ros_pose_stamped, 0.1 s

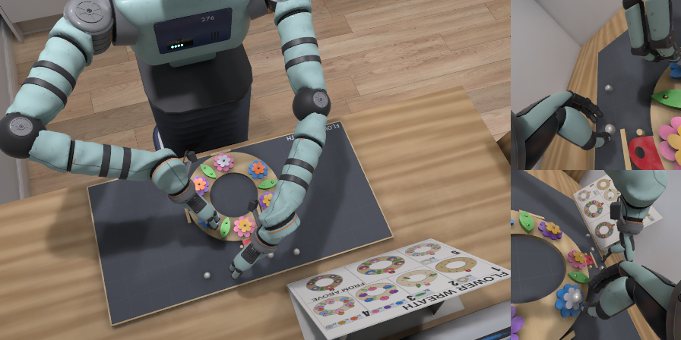R 505 -92 79, 0 0 -100, 86 52 0, 25, tips 12 21 105, 20 59 106, 6 58 105. L 641 -33 50, 0 0 -100, -50 87 0, 26, tips 13 -20 105, 20 -59 106, 6 -58 105. Base. Camera 848 -121 1128, -38 17 -91, 30 95 5
right_pose: {position: {x: 0.5047, y: -0.0922, z: 0.0787}, orientation: {x: 0.492, y: 0.870, z: -0.001, w: 0.001}}
right_gripper: {position: 0.0252}
right_thumb: {thumb_x: 0.0122, thumb_y: 0.0206, thumb_z: 0.1048}
right_index: {index_x: 0.0201, index_y: 0.0586, index_z: 0.1057}
right_middle: {middle_x: 0.0058, middle_y: 0.0580, middle_z: 0.1052}
left_pose: {position: {x: 0.6414, y: -0.0329, z: 0.0501}, orientation: {x: 0.259, y: -0.966, z: 0.000, w: 0.000}}
left_gripper: {position: 0.0261}
left_thumb: {thumb_x: 0.0126, thumb_y: -0.0199, thumb_z: 0.1046}
left_index: {index_x: 0.0201, index_y: -0.0589, index_z: 0.1055}
left_middle: {middle_x: 0.0055, middle_y: -0.0585, middle_z: 0.1049}
base: {forward: 0.0000, left: 0.0000, turn_left: 0.000}

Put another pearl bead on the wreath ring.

right_pose: {position: {x: 0.5390, y: -0.1147, z: 0.0863}, orientation: {x: 0.466, y: 0.885, z: -0.001, w: 0.000}}
right_thumb: {thumb_x: 0.0124, thumb_y: 0.0210, thumb_z: 0.1048}
right_index: {index_x: 0.0201, index_y: 0.0580, index_z: 0.1057}
right_middle: {middle_x: 0.0058, middle_y: 0.0582, middle_z: 0.1052}
left_pose: {position: {x: 0.6415, y: -0.0329, z: 0.0498}, orientation: {x: 0.259, y: -0.966, z: 0.001, w: 0.000}}
left_gripper: {position: 0.0260}
left_thumb: {thumb_x: 0.0125, thumb_y: -0.0207, thumb_z: 0.1046}
left_index: {index_x: 0.0207, index_y: -0.0589, index_z: 0.1055}
left_middle: {middle_x: 0.0056, middle_y: -0.0591, middle_z: 0.1050}
base: {forward: 0.0000, left: -0.0001, turn_left: 0.000}
